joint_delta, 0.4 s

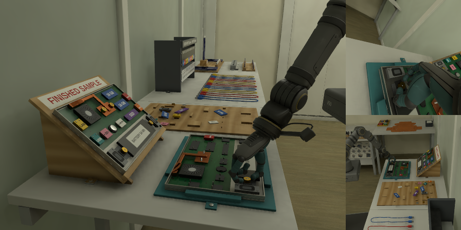R joints -45 52 -12 97 -6 -4 22, 494 294 782, 0 0 -100, 91 42 0, 11, tips 15 23 90, 15 56 92, 6 37 62. Torso joints 557. Base. Camera 622 885 1124, 6 -95 -30, -100 -6 -1

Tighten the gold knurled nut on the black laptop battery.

R498499500501501501501493t500505500i500494500m500500500 B500500500
